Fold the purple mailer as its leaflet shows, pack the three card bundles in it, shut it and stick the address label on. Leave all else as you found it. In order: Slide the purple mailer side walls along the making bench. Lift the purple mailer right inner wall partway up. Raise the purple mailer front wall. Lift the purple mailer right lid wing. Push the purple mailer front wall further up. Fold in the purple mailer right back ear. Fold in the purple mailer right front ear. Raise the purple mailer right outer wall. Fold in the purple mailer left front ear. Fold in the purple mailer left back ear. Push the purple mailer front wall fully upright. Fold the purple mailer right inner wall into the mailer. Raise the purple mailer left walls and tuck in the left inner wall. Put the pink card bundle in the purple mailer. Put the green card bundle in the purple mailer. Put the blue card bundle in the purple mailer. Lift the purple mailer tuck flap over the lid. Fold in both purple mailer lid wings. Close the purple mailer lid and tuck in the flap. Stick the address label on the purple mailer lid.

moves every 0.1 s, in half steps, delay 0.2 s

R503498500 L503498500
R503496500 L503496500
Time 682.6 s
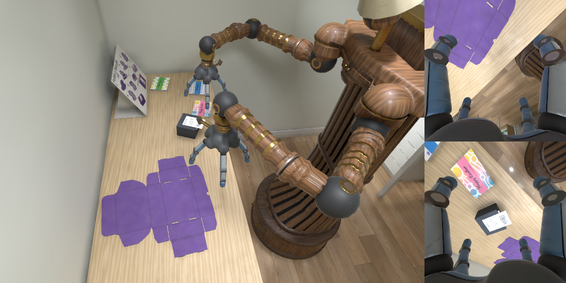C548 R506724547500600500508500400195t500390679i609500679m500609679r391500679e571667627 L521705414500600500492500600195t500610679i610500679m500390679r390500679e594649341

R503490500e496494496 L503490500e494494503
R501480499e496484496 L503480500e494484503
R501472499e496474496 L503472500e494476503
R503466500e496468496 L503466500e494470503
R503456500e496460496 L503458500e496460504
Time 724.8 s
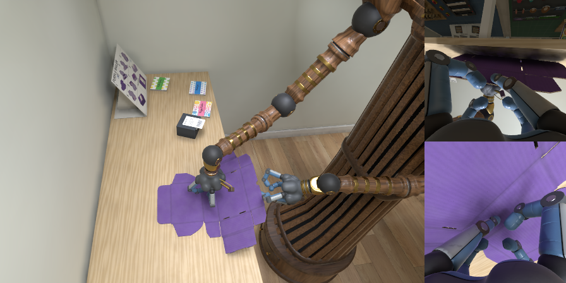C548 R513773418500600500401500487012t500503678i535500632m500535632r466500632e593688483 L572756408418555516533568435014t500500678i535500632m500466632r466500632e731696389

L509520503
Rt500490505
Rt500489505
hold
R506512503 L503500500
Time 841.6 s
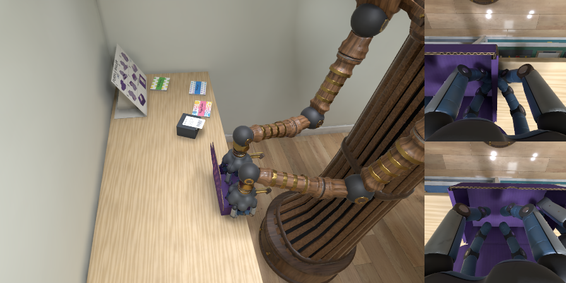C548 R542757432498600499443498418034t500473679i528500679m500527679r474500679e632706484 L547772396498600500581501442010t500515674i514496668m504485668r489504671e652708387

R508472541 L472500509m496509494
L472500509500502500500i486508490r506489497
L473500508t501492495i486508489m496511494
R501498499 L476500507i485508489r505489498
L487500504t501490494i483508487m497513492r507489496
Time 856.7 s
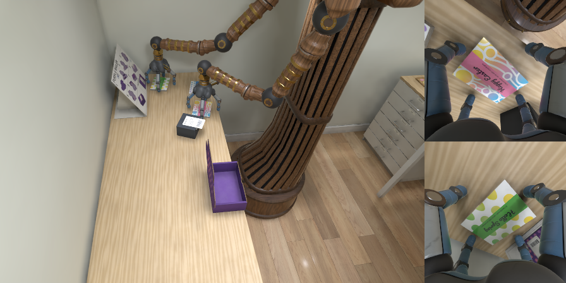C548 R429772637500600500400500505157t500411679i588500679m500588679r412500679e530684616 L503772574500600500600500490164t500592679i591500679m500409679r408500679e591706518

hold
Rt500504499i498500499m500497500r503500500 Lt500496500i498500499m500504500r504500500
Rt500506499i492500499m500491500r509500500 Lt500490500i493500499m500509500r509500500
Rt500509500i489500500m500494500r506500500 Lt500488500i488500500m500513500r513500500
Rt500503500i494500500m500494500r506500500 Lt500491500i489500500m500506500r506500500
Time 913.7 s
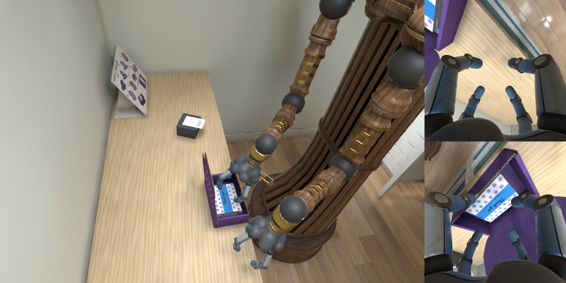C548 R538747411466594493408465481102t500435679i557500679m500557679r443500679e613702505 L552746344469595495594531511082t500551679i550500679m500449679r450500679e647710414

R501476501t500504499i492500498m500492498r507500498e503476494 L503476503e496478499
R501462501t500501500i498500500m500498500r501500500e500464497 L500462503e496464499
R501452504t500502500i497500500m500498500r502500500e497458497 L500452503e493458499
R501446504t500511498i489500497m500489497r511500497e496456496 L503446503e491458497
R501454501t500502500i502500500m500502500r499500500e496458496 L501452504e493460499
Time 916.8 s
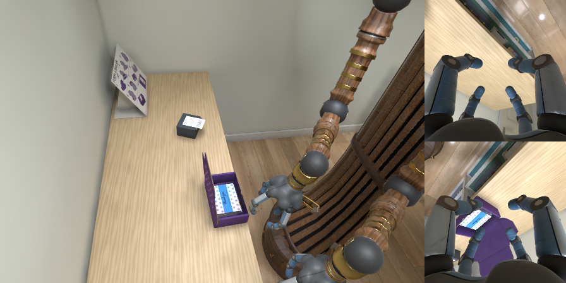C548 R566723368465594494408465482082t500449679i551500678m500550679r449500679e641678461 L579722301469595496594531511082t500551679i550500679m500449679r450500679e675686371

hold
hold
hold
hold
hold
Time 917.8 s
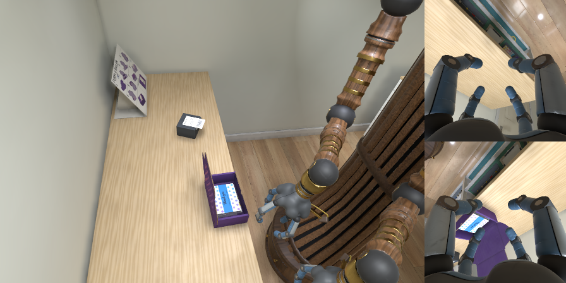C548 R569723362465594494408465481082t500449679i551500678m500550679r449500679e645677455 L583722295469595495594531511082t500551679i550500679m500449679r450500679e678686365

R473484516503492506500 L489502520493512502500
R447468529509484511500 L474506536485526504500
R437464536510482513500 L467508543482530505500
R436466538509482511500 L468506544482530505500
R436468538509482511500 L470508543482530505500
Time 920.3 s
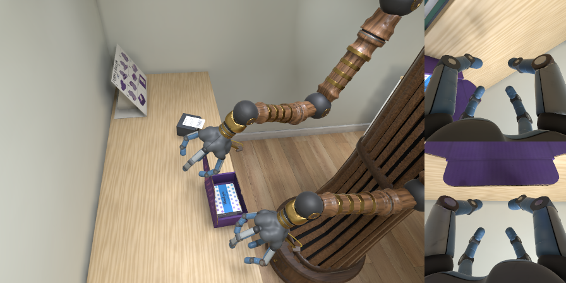C548 R496699406440579488459457420082t500449679i551500678m500550679r449500679e623674466 L541733344437577487524504403082t500551679i550500679m500449679r450500679e689686368

R501500501 L501500499500500500500
L501500501
hold
R503498503
L501496501
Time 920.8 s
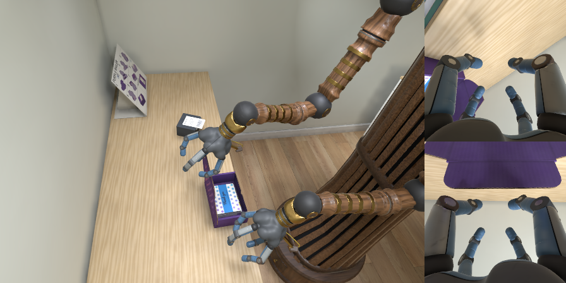C548 R495699405440579488459456420082t500449679i551500678m500550679r449500679e623674466 L541733344437577488523503403082t500551679i550500679m500449679r450500679e689686368

hold
L501496501
hold
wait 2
R511512503
R524522504500500503500
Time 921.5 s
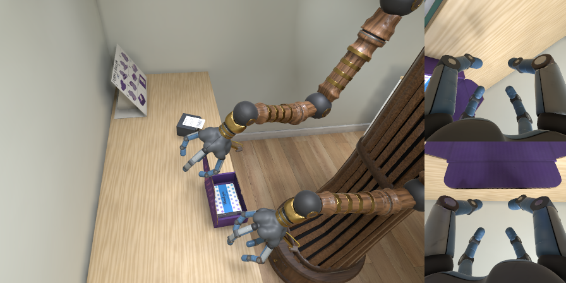C548 R496699405440579488459456420082t500449679i551500678m500550679r449500679e623674466 L541733344437577488523503403082t500551679i550500679m500449679r450500679e689686368

R547514509499500513500
R564500515496500521500
R564498515495500523500
R551498513495500523500
R541500512496500521500i501500501
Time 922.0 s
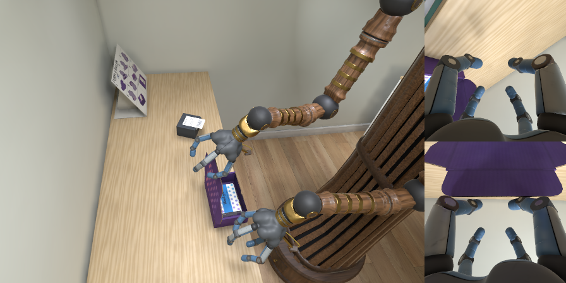C548 R508702407431571486465450421082t500449679i550500678m500550679r449500679e639681474 L541733344437577488523504403082t500551679i550500679m500449679r450500679e689686368

R543502511496500521500
R558506515495500528500
R575512517495500534500i501498500
R581522517495500531500i502497500
R575530517496500524500
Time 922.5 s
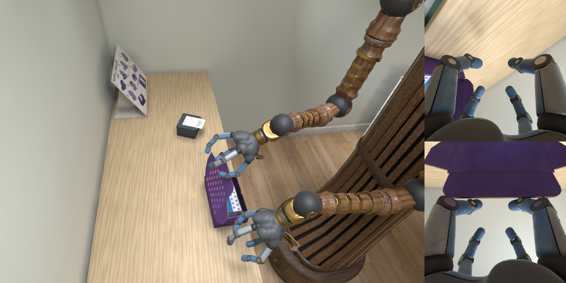C548 R519702410418555483476441423082t500449679i549502679m500550679r449500679e656685482 L541733344437577488523504403082t500551679i550500679m500449679r450500679e689686368

R564536515497500514500i503497500
R555544512
R550550512
R547554512
R544556512500500503500
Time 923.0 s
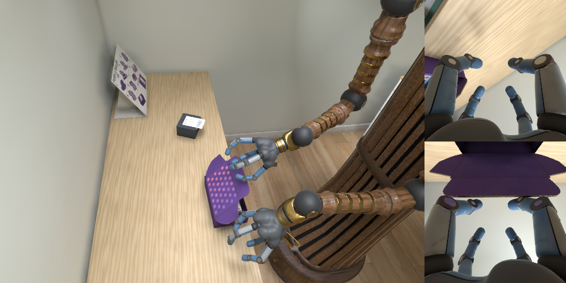C548 R537711414411542482484436425082t500449679i550500679m500550679r449500679e677686494 L541733344437577488523503403082t500551679i550500679m500449679r450500679e688686368

R540558511
R536562509
R530564507
R526568505501500501500
R520562505
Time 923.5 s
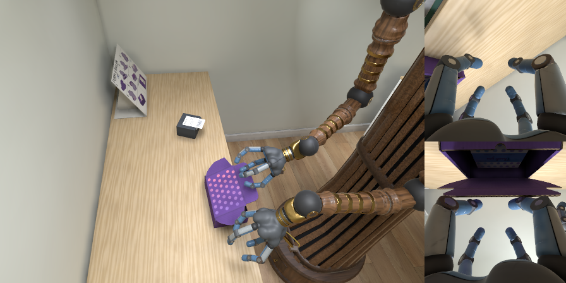C548 R548727416411542482485435425082t500449679i551500679m500550679r449500679e685684499 L541733344437577488523503403082t500551679i550500679m500449679r450500679e688686368

R513538504i501499501
R503506503
R492468500501500499500
R480438497501500493500
R469422495504500487500
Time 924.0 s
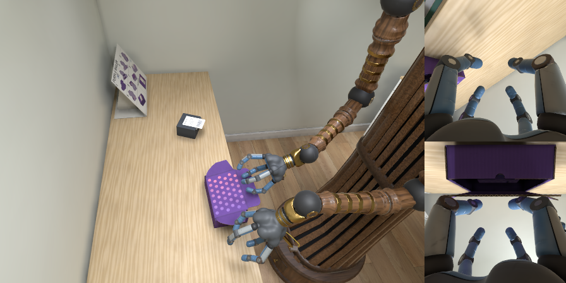C548 R551736416411541482485436425082t500449679i551500679m500550679r449500679e687684499 L541733344437577488523503403082t500551679i550500679m500449679r450500679e688686368

R460418492504500484500i501499500
R455420489504500482500
R453422488504500482500i500500499
R456426491504500482500i499501499
R465434494504500484500
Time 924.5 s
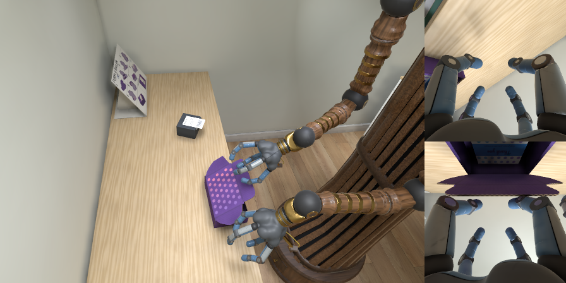C548 R540716414417554483477440423082t500449679i552499680m500550679r449500679e679685495 L541733344437577488523503403082t500551679i550500679m500449679r450500679e688686368

R482458496503500491500
hold
hold
R501498504
R499496510500498500500 L503498503
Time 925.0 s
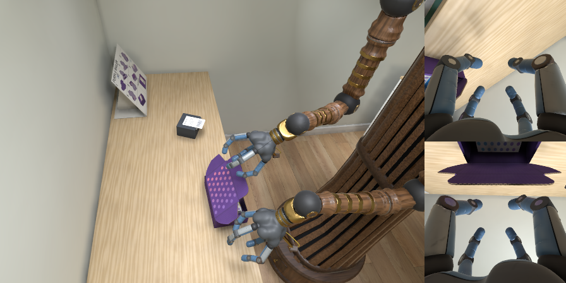C548 R534705413423562485471445422082t500449679i551500679m500550679r449500679e667686488 L541733344437577488523503403082t500551679i550500679m500449679r450500679e689686368

R488492538508490500500 L502500507
R477486570517484500500 L500500514
R475490584521480498500 L500498517
R473498588523480500500 L502498518
R475508587520482500500 L502498518
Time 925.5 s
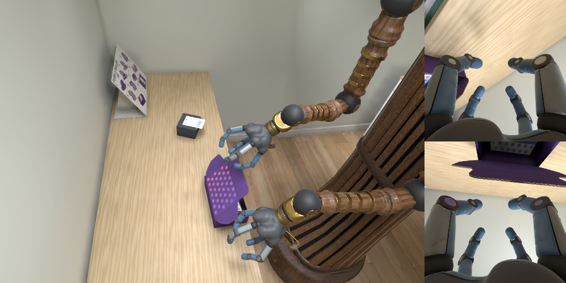C548 R531703423424563484478452415082t500449679i551500679m500550679r449500679e668686490 L541733346437577488523504403082t500551679i550500679m500449679r450500679e689686368

R476516585520484500500 L502498516
R476526580520484500500 L502498516
R474536575518484498500 L502500516
R474548570520484497500 L500500514499500501500
R477556564521482495500 L499498513
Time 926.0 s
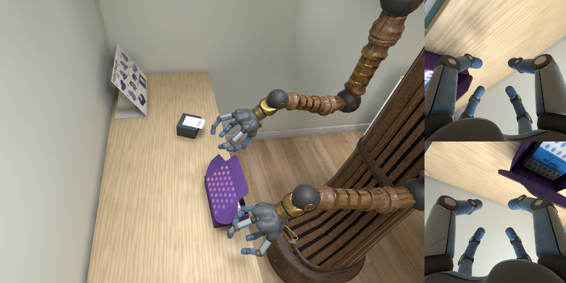C548 R524708446428567483494470405082t500449679i551500679m500550679r449500679e670686492 L541733350437577487523503403082t500551679i550500679m500449679r450500679e689686369

R481564557521482495500 L499498513
R484568551521482495500 L500498511
R489566548521484495500 L502498510
R495556540518486495500 L500498508
R503536508511492497500 L499500510
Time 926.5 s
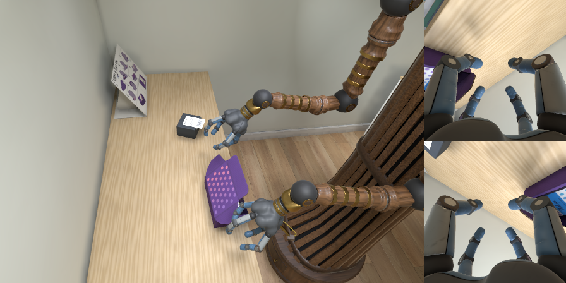C548 R518726462434574485510489401082t500449679i551500679m500550679r449500679e666686492 L540733354437576487523503403082t500551679i550500679m500449679r450500679e689686369

R508516477504496499500 L500500511
R508504477 L502498507
R506500491
hold
hold
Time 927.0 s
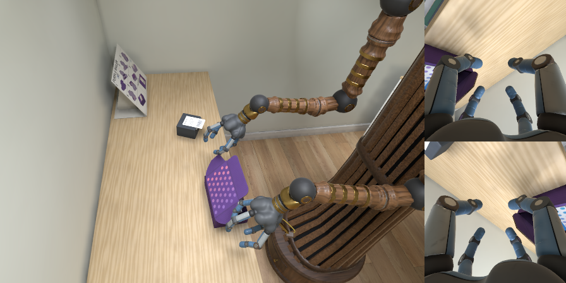C548 R518733462437576487516496401082t500449679i551500679m500550679r449500679e665686492 L540733356437576487524503403082t500551679i550500679m500449679r450500679e689686369

hold
hold
L501498499
hold
L501500499
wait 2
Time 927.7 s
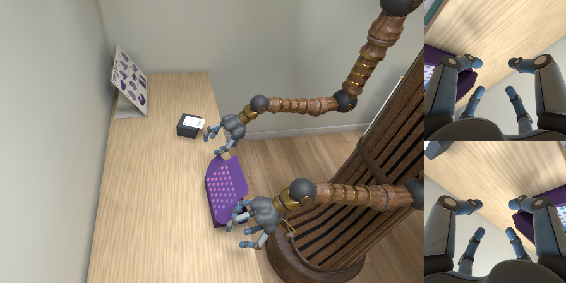C548 R518733462437576487516496401082t500449679i551500679m500550679r449500679e665686492 L540733356437576487523503403082t500551679i550500679m500449679r450500679e689686369

hold
R511498469501500501500 L496498535
R519500435 L490498568500500503500
R520498422 L486498578
R513494423499502501500 L481494577501498501500
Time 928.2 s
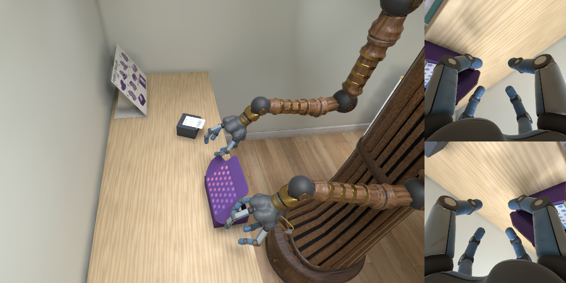C548 R519733458436576487516497401082t500449679i551500679m500550679r449500679e666686492 L539733361436576487523503403082t500551679i550500679m500449679r450500679e688686369

R509488425492508500500 L477488573507492501500
R506486433486516497500 L478486563514484503500
R502486455486518495500 L484486543516482501500
R498488473487516490500 L489490523514484497500
R497490483489514489500 L490490516515486496500
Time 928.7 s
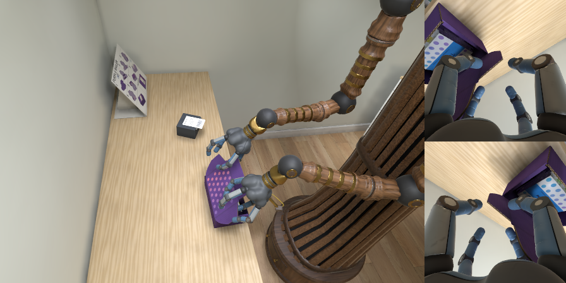C548 R522731438436576487507490401082t500449679i551500679m500550679r449500679e663686489 L533731380436576487532510406082t500551679i550500679m500449679r450500679e682686372

R496490485490514490500 L490490513515486496500
R493494485490516487500 L486492509514484491500
R488494486493516485500 L483494506513484487500
R484494488493514482500 L482494505513486487500
R481496490494514480500 L480496503514486486500
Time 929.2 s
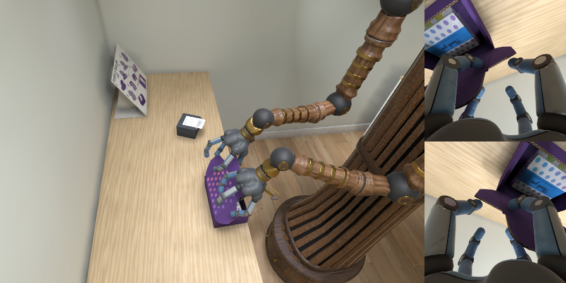C548 R520730433442581489490479403082t500449679i551500679m500550679r449500679e656685485 L530730383443581488547520414082t500551679i550500679m500449679r450500679e674685374

R474496492500508477500 L472496498511490480500
R466496492504504473500e413474452 L466496492508496472500
R462498494504506470500 L463500489509494470500
R465502494501510470500 L464502488509490473500
R466504501501516470500 L469504486511484474500i499499500
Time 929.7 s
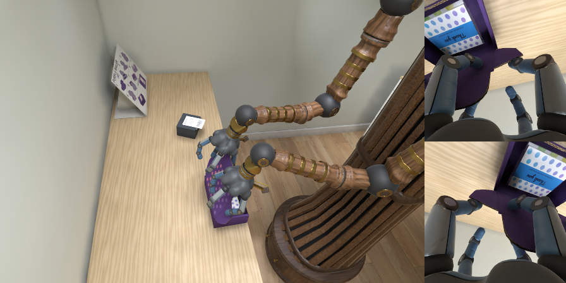C548 R513730431460591492477482404082t500449679i551500679m500550679r449500679e639681477 L522729383461592492558518421082t500551679i551500679m500449679r450500679e656682378

R473504502500520475500 L476504488511480477500
R486502503497520486500i498501500 L489502492508480489500i497499500e452474512
R500500506496520496500i497502500 L504500496504480499500i497498500e487492510
R509500508496522501500 L513500498503480503500t500501500i496498499
R510500507494522503500t500499500i495503500 L511500497504478504500i495497499
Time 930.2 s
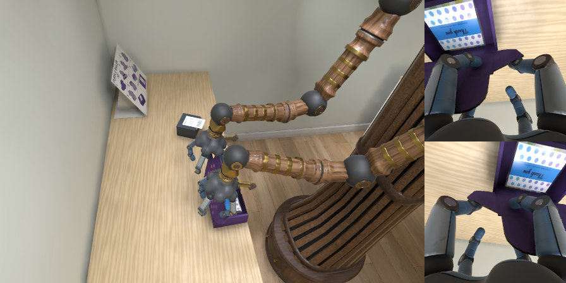C548 R506731431480598495459487410081t500450679i553498679m500550679r449500679e619672468 L516731380479598496573513433081t500550679i553501679m500449679r450500679e635673381

R509502506494522503500 L508502497504476504500
R507502504494524503500i495504499 L507502498504476504500t500502500
R507502504496526501500t500498500i495504499 L508500500504476504500i494496499
R509502503494526500500 L510500501504474504500
R510500501492524503500i495505499 L510502501506474506500t500503501i495494499
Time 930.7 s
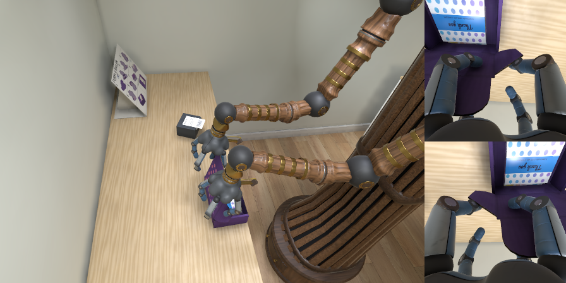C548 R508732433477597495439482423080t500451679i552498679m500550679r449500679e623674469 L519732379477597495586518452081t500550678i551502679m500449679r450500679e639675382

R511498500493524504500t500497500 L510500504506476506500
R513500498493524504500i498506499 L511500508504476507500i497494499
R513500496493524504500 L510500510504476507500i498494500
R515500490492524506500i500506500 L510500515506476508500i500494500
R515500484492524506500t500498501i501505500 L509500520507476510500i501494500
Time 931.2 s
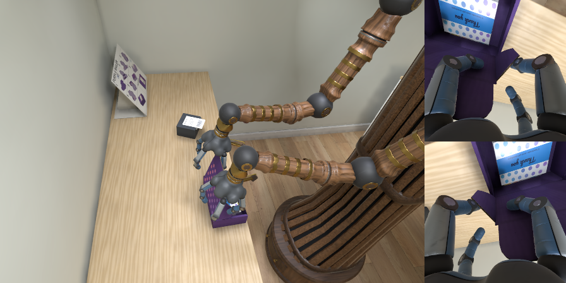C548 R510732433474596495426476437082t500449678i548499678m500550679r449500679e627676470 L521732380474596494593523471082t500551679i548501678m500449679r450500679e643677382

R511500489494516503500i502505500 L506498514504484507500
R507498496497506503500t500499501 L504498507501494504500i502496500
R513502501496500513500i502502500 L514504505497500511500i502497500
R525504502495500523500 L524506507495500523500i503498500
R535506506493502530500t500501500i502500501 L534506508493500530500i502500500
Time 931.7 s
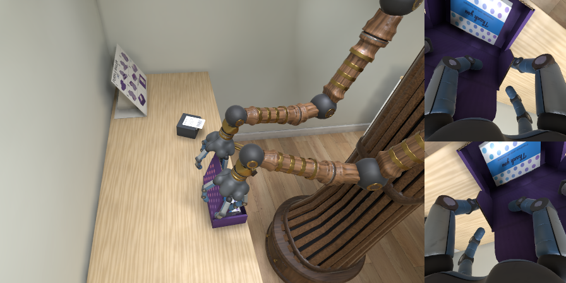C548 R512732431468595494419470449083t500447679i549503678m500550679r449500679e632678470 L522732383468595493594530485083t500552679i548497678m500449679r450500679e647678383

R538508506493500533500 L537508508493500533500t500499500
R537512505493498533500t500502499i501499500 L536512509492502534500i501501501
R534516505494498535500i500498500 L534516508491502536500t500498499i500503500
R534520505494498538500t500502499i500497500 L533518509491504536500i500503500
R534520505494496538500t500502500 L533520509491504536500
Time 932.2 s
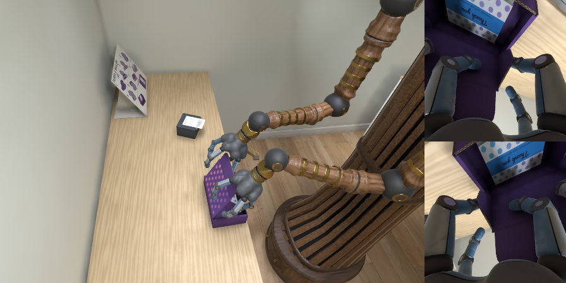C548 R520735433443582489432446451083t500448679i551503679m500551679r449500679e652684482 L530735384443581488582554481083t500552679i551497679m500449679r450500679e670685376

R531522505494498535500 L531522508491502536500t500499500i500501500
R527520507493500533500 L527522507493502533500
R517516514 L523516494497502520500t500499500
R509510525499498507500 L518508481
R508502530 L518502476
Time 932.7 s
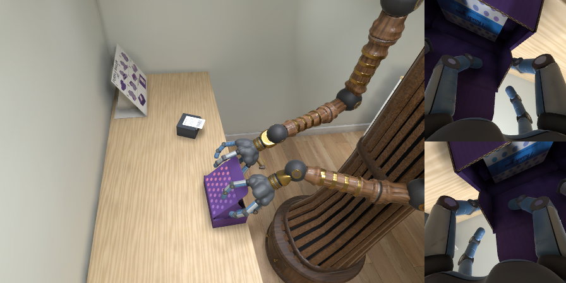C548 R527740434422560485452426453081t500450679i551500679m500550679r449500679e672686495 L537740385422560484562574475082t500550679i551500679m500449679r450500679e690686368

R516498529t500499500 L525498480
R530486524 L538486489
R543476522 L548476496
R544474526 L551474494
R533476535 L546476481e539492474
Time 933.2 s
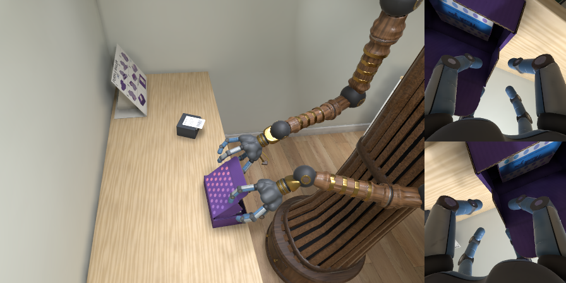C548 R532738441421559484454425453082t500449679i551500679m500551679r449500679e678685500 L544738381421559484561575475082t500550679i551500679m500449679r450500679e698685364

R512484554 L533484457e534492474
R494494569 L520494433e531492477
R483500581e508494527 L517500419
R484498579e505494527 L518498420
R492496551 L515498450
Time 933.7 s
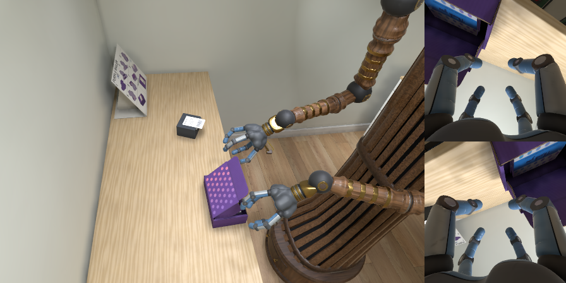C548 R536734455421559484454425453082t500449679i551500679m500551679r449500679e687683508 L553734369421559484561575475082t500550679i551500679m500449679r450500679e709683358

L507498484
hold
R503500500500502500500
hold
hold
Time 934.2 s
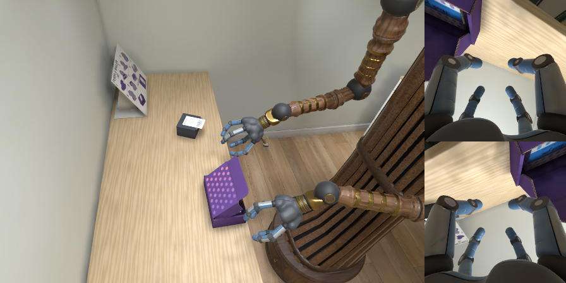C548 R535734464421559484454425453082t500449679i551500679m500551679r449500679e688682511 L555734361421559484561575475082t500550679i551500679m500449679r449500679e713681354

hold
hold
hold
R501500499
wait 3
R481466485504496487500 L494506497503508491500
R463436469510490476500 L487514496505516480500
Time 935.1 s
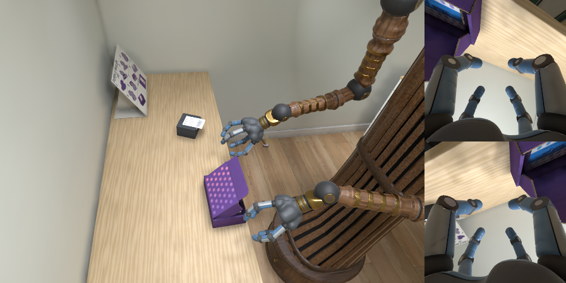C548 R534734464421559484454425453082t500449679i551500679m500551679r449500679e688682511 L555734361421559484561575475082t500550679i551500679m500449679r449500679e713681354

R455428457511488472500 L483516497507520476500
R460434450511488469500 L483516497507522476500
R471442438509488470500 L487516496508522477500
R482454427508488472500 L487516499508522480500
R494470419509490473500 L487516504508520483500
